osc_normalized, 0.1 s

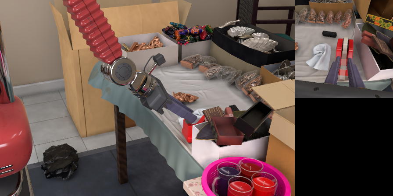R 195 653 82, 7 77 -63, 98 -16 -9, 22. Camera 1038 169 610, -83 34 -44, 39 92 -1

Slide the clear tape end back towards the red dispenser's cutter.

[0.001, 0.000, -0.002, 0.000, 0.000, 0.000, 0.71]
